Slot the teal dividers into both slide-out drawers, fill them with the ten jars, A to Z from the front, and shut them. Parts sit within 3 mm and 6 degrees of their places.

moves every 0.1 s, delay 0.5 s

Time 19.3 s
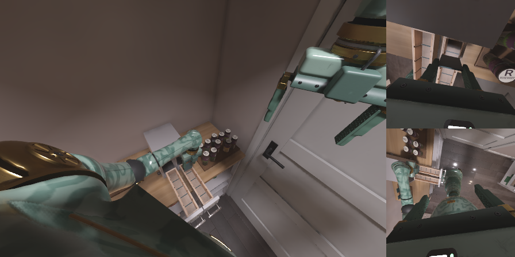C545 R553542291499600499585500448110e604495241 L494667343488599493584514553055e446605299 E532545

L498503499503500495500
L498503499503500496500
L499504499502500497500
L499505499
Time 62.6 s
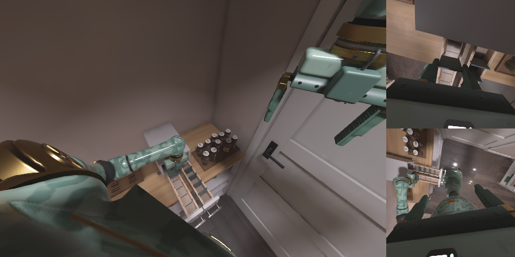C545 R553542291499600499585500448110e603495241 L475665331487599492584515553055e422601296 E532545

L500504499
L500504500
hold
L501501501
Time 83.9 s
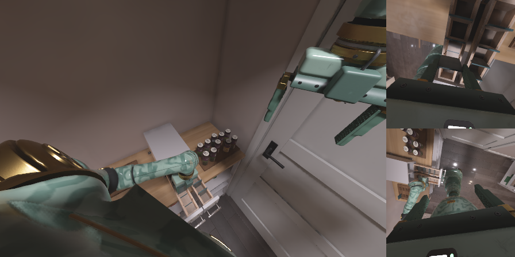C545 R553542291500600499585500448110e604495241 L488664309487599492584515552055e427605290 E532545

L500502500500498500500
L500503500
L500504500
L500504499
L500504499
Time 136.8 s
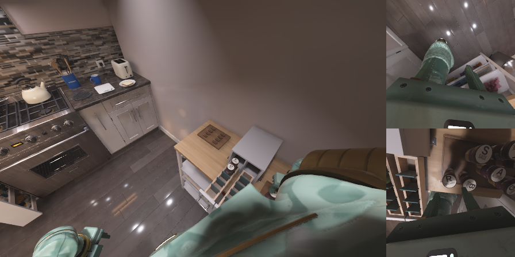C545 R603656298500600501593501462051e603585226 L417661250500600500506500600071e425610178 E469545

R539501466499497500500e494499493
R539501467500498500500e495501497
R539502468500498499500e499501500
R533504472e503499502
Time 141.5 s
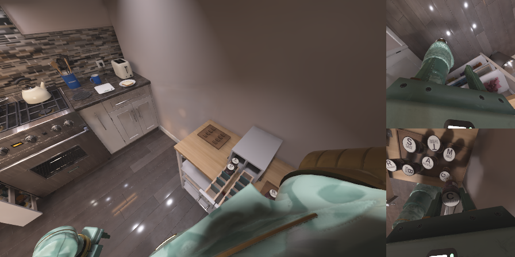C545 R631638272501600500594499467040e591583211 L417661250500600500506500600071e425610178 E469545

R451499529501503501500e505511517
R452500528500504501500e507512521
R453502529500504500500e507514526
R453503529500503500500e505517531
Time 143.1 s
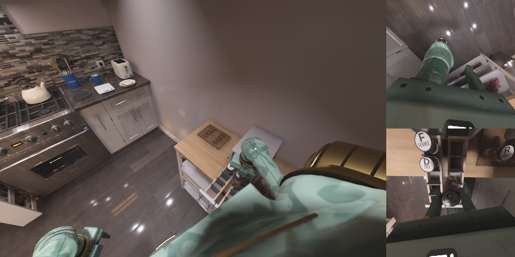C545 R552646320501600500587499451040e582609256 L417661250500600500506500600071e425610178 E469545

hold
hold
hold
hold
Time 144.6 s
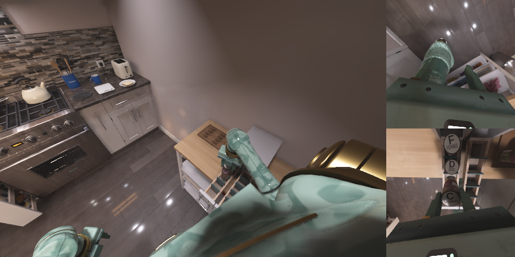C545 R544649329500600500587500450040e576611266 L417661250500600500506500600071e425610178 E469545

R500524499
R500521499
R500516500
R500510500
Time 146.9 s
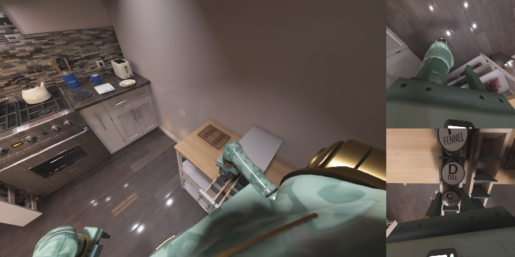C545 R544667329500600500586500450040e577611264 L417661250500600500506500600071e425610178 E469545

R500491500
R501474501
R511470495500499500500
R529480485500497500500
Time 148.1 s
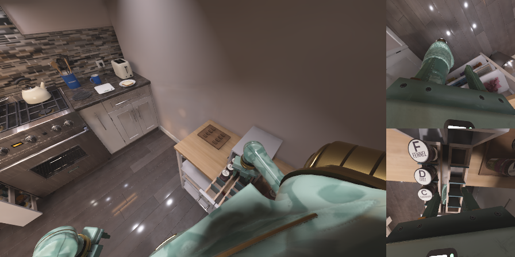C545 R566657318500600500590501457051e591604250 L417661250500600500506500600071e425610178 E469545

R548501474500494500500e509480475
R547502475500495499500e506482478
R539504479500497499500e502487484
R528508485e499494491
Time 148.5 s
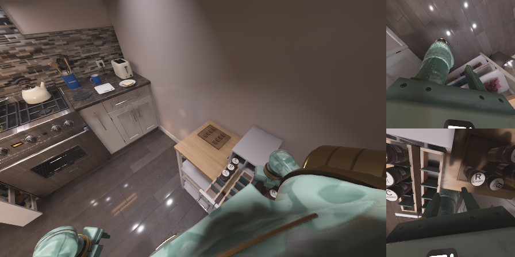C545 R590657306499600500595501470051e600594236 L417661250500600500506500600071e425610178 E469545

R516508491e498499496
R506504497
hold
hold
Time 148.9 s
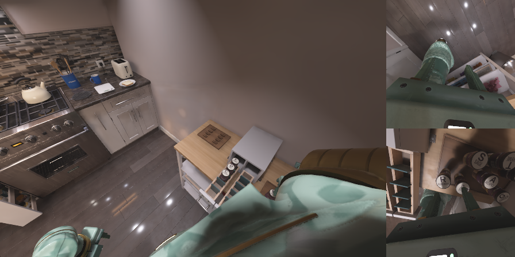C545 R609658297500600500597500476051e603586227 L417661251500600500506500600071e425610178 E469545

hold
hold
hold
R499499501
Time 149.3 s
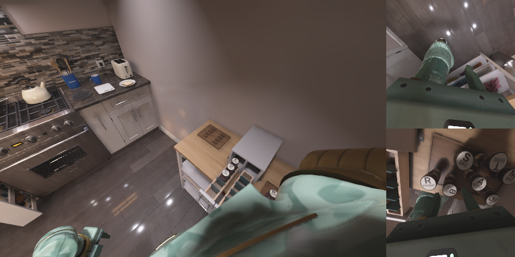C545 R612660295500600500597500476051e602585225 L417661250500600500506500600071e425610178 E469545

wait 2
R500500500
hold
R500502500
R499509499499502500500
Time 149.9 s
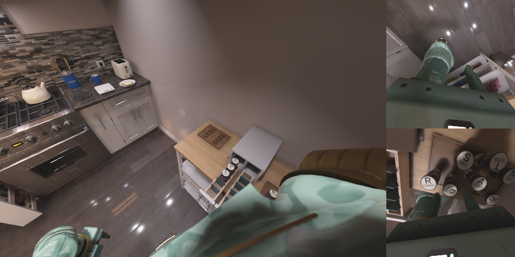C545 R611660295500600500597500475051e602585226 L417661250500600500506500600071e425610178 E469545

R497518497499503500500
R497522498500502500500
R498521499
R500515499
R500509499
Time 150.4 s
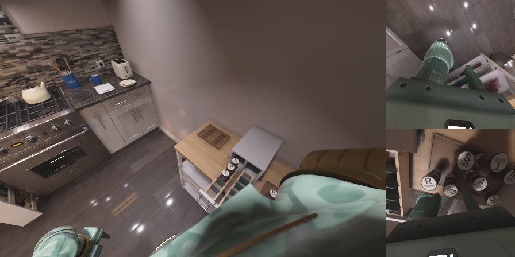C545 R611663295500600499596500474051e602586226 L417661250500600500506500600071e425610178 E469545

R500504500
R500501500
R500500500
R500500500500500500482
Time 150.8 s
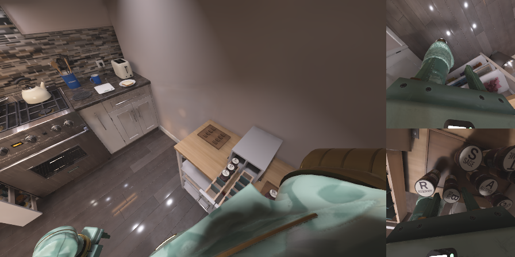C545 R610670295500600500596500472051e599590228 L417661250500600500506500600071e425610178 E469545

hold
hold
hold
hold
hold
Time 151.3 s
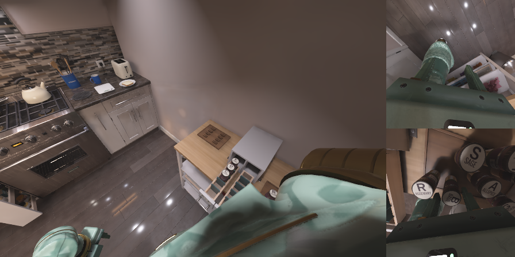C545 R610672295500600500596500473047e598591228 L417661250500600500506500600071e425610178 E469545

R500499500500500500490
R500497500
R500487500
R501475500e505491493
R501462500e507487491
R500452500500501500500e503490490
R499448501e502491491
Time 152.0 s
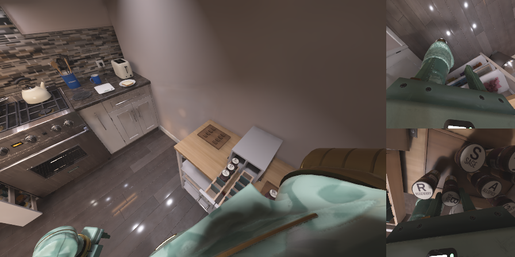C545 R610671295500600499596500473040e599591228 L417661250500600500506500600071e425610178 E469545

R495451502500501500500e510486495
R480464505500502500500
R464479509500504500500
R454491511500504500500
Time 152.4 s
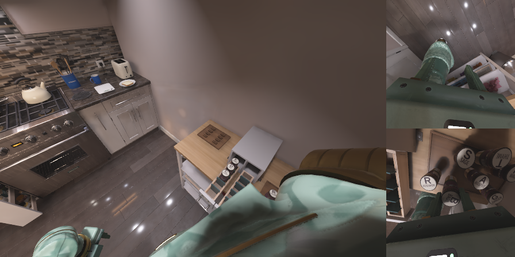C545 R610653295500600500596500472040e601586224 L417661250500600500506500600071e425610178 E469545

R449499512500504501500e501512517
R449503511500505501500e497517520
R449504511500506500500e496519524
R450505511501506500500
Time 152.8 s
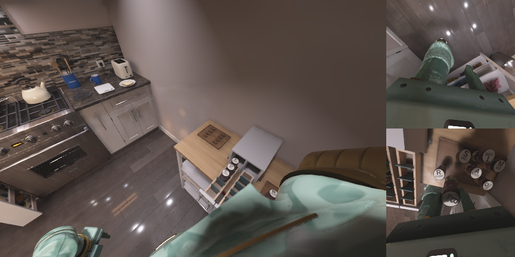C545 R602640296501600500595499469040e605581224 L417661251500600500506500600071e425610178 E469545

R450507511501506501500
R450508511500505501500
R450507512500505500500e480526532
R450507514500504500500e474527532
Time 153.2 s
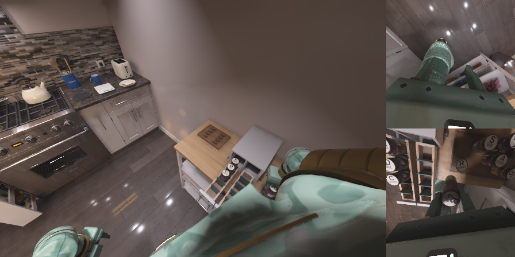C545 R577641301501600500592499461040e604588233 L417661250500600500506500600071e425610178 E469545

R452507517500504501500e471525532
R458505522e471521533
R466504526501501501500e472516532
R476502523
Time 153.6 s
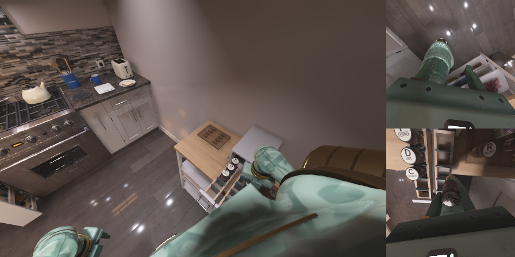C545 R557644306501600500589499454040e598599247 L417661250500600500506500600071e425610178 E469545

R486501517
R494500508
hold
hold
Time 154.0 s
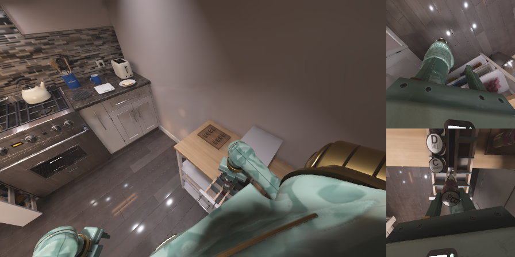C545 R539647315501600500587499451040e585608261 L417661250500600500506500600071e426610178 E469545

R500499500
hold
R500503500
R500506500
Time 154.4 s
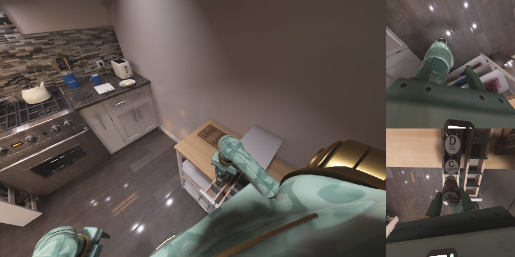C545 R535648319500600500587500450040e581609266 L417661250500600500506500600071e425610178 E469545

R500509499
R501511499
R501515500
R500519500
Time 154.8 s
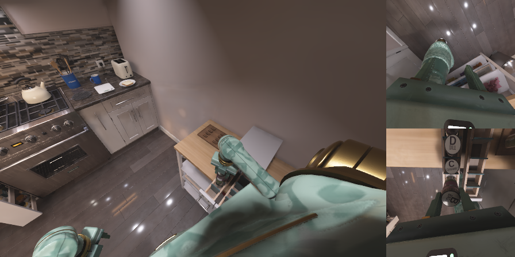C545 R535648320500600500587500450040e581609266 L417661250500600500506500600071e425610178 E469545

R500522499
R500523499500500500500
R500520500
R500516500
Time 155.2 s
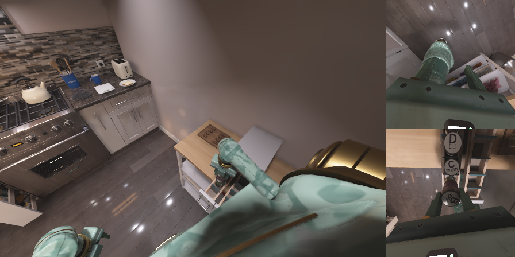C545 R535654320500600500587500450040e581609265 L417661250500600500506500600071e425610178 E469545

R500511499
R500506499
R500502500
R500501500
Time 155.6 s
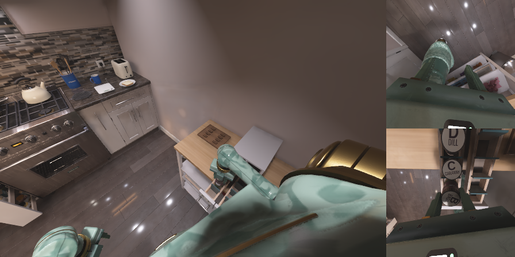C545 R535664320500600500587500450040e581610264 L417661250500600500506500600071e425610178 E469545

hold
hold
R500500500500500500511
hold
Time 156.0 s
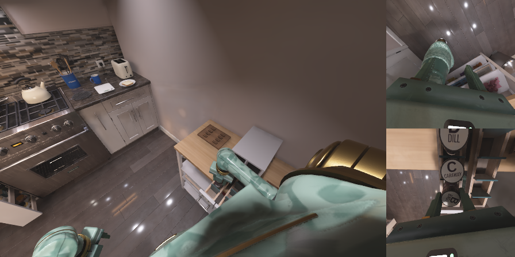C545 R535667320500600500587500450040e581610263 L417661250500600500506500600071e425610178 E469545

hold
hold
R501490500
R501474500
R511470496
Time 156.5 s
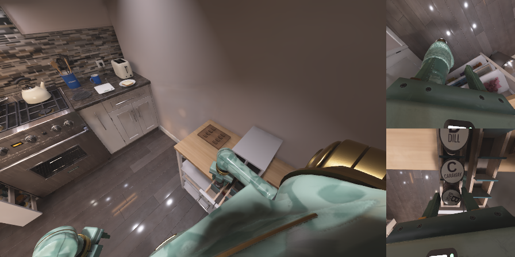C545 R535667320500600500587500450051e581610263 L417661250500600500506500600071e425610178 E469545

R531481490499501500500
R546492485499502500500
R551497483e533479471
R552499482500502500500e529477469
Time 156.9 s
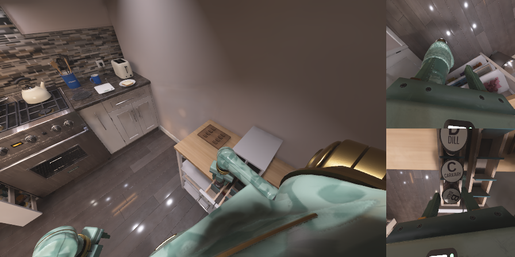C545 R535662320500600500587500450051e581609263 L417661250500600500506500600071e425610178 E469545

R551500482e527475469
R551501483500502499500e522475470
R552500483499503499500e517476471
R552500483499503500500
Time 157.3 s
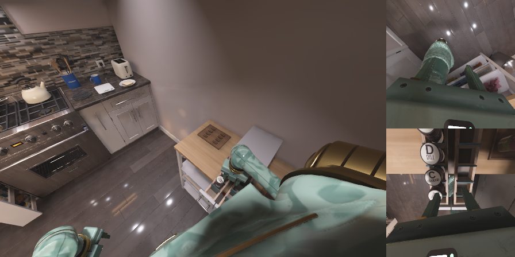C545 R555657313499600500586501449051e593603254 L417661250500600500506500600071e425610178 E469545

R551500483500502500500
R551500482500502499500e506481475
R550500483500503499500e492494475
R550500483e482505477
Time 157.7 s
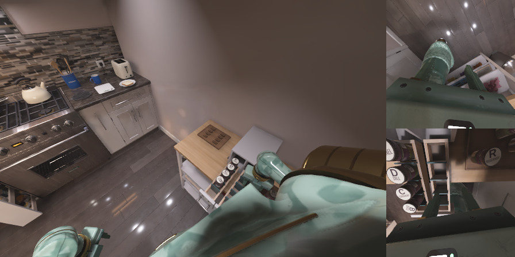C545 R578657306500600500584500445051e604592241 L417661250500600500506500600071e425610178 E469545

R550500483500502500500e482508483
R549501483e488506490
R549503483499501500500e496502496
R542505486e495506501
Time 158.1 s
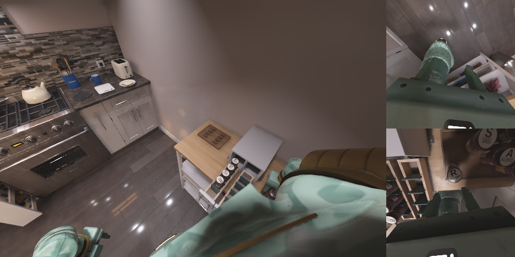C545 R598657300500600500582500443051e606584230 L417661250500600500506500600071e425610178 E469545

R530508490e493509504
R516508494
R505504498
R500501500
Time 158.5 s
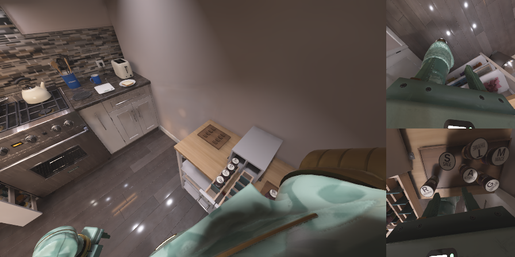C545 R621657292499600500581501441051e601586224 L417661250500600500506500600071e425610178 E469545

hold
hold
R500510501
R500519501
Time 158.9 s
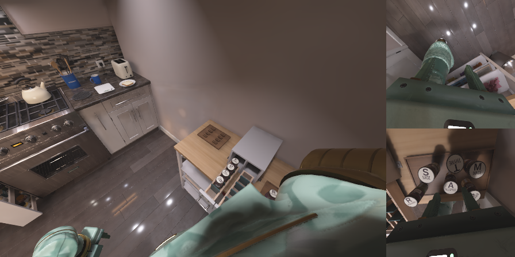C545 R630659289500600500581500441051e599588226 L417661250500600500506500600071e425610178 E469545

R500521501
R500520500
R500515499
R500509500
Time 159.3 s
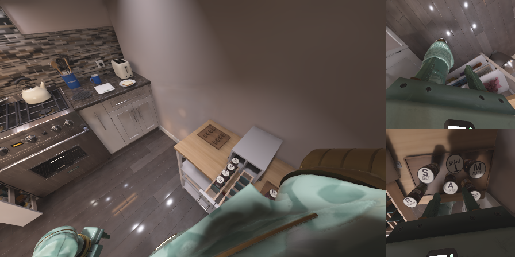C545 R630663290500600500581500441051e599589226 L417661251500600500506500600071e425610178 E469545

R500504500
R500501500
hold
R500500500500500500482
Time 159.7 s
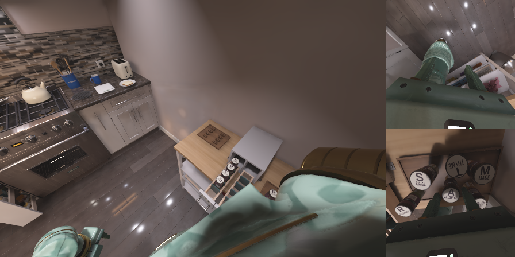C545 R630670290500600500581500441051e597593229 L417661250500600500506500600071e425610178 E469545

hold
hold
hold
hold
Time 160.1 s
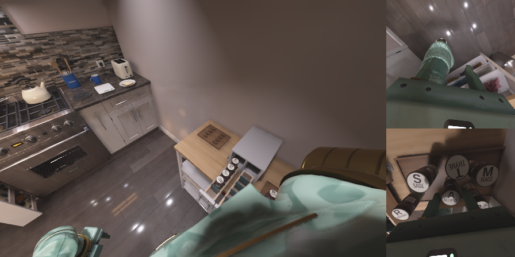C545 R630671290500600500581500441049e597593229 L417661250500600500506500600071e425610178 E469545

R500500500500500500490
hold
hold
R500487500
R500473500e504491490
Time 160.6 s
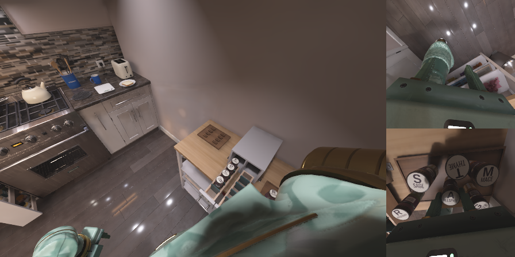C545 R630671290500600500581500441041e597593229 L417661250500600500506500600071e425610178 E469545

R501459500e508485488
R500450500e511481487
R498447501500500500500e506487490
R494451501e499496493
R477465503500500500500e495499493
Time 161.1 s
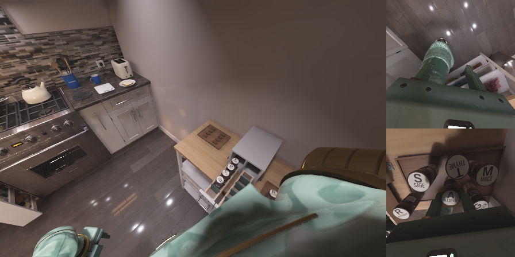C545 R630667290500600500581500441040e598591227 L417661250500600500506500600071e425610178 E469545

R460481505e498495491
R450492506500499500500e499495492
R447498506500498500500e496501496
R446500506500498501500e494506500
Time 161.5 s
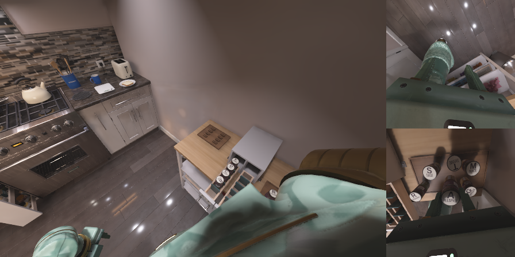C545 R628644290500600500581500441040e600586223 L417661250500600500506500600071e425610178 E469545

R446501507500498501500e495509504
R446503506498498501500e500509512
R446504505495498502500e505510520
R447505505494498503500e507512528
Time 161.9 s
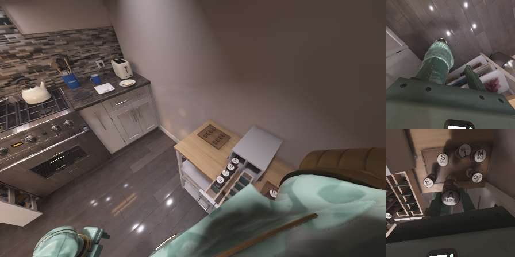C545 R611639292501600500581499442040e598585220 L417661250500600500506500600071e425610178 E469545

R447506506494498503500e506514532
R446506506495497502500e502516535
R446506506e495518534
R447506506501498501500e485522527
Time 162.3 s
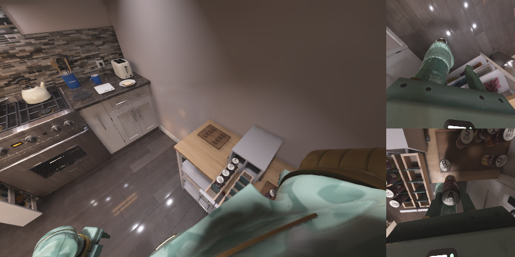C545 R588640294501600497583498444040e598589225 L417661251500600500506500600071e425610178 E469545

R448506507504498500500e476524521
R447506510506498499500e469525519
R449506514507498499500
R455505520505499500500
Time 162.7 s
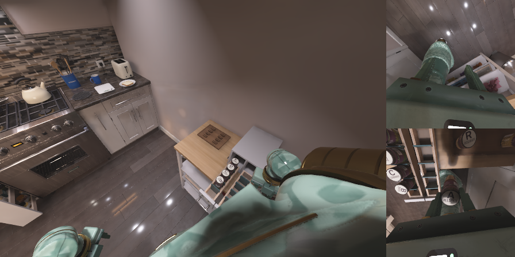C545 R564643295498599489585496448040e598596239 L417661250500600500506500600071e425610178 E469545

R462504526504500500500
R474502524
R485501517
R494500509
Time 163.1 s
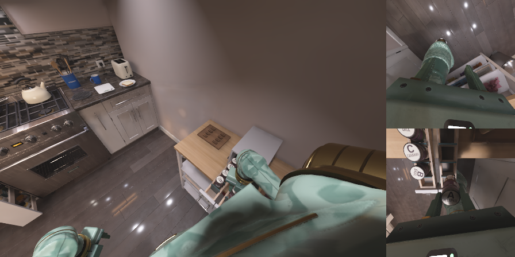C545 R542646299500600495586498450040e585607248 L417661250500600500506500600071e425610178 E469545

R499499502
hold
hold
hold
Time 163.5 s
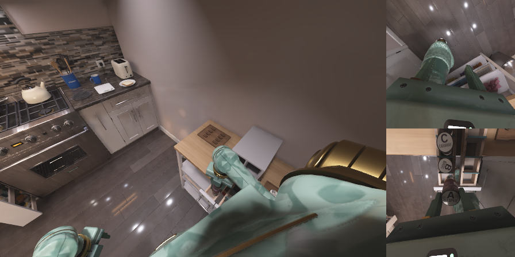C545 R527648309501600500586499450040e574612258 L417661250500600500506500600071e426610178 E469545

hold
hold
hold
R501500500
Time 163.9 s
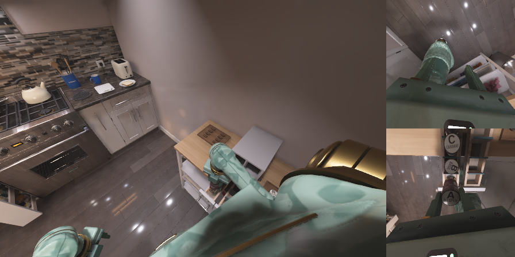C545 R526648310500600500586500450040e573612259 L417661250500600500506500600071e425610178 E469545

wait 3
R500502499
R501505499500499500500
R501508500
R501511500
R500515499
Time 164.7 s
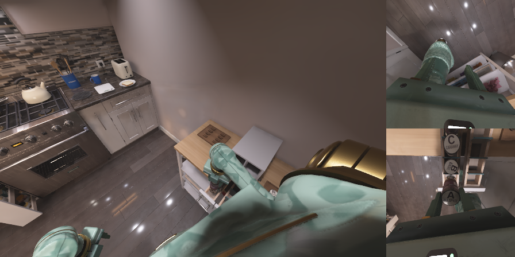C545 R526648310500600500586500450040e573612259 L417661250500600500506500600071e425610178 E469545

R500519499
R501522499
R501524500
R500521500
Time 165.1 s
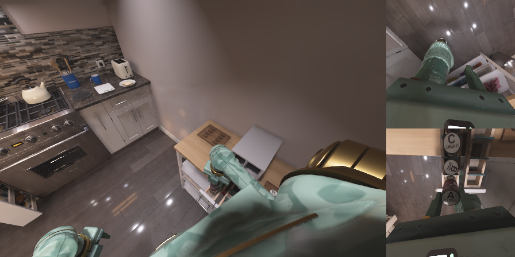C545 R527653310500600500587500450040e575612259 L417661250500600500506500600071e425610178 E469545

R500515500
R500510499
R500506499
R500503500
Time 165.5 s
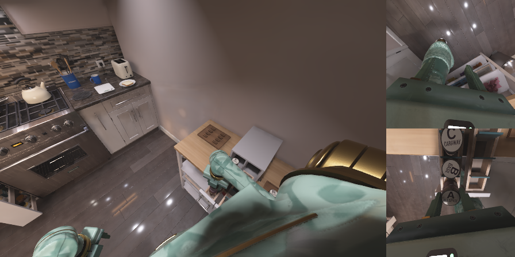C545 R527662310500600500587500450040e578611259 L417661250500600500506500600071e425610178 E469545

R500501500
hold
hold
R500500500
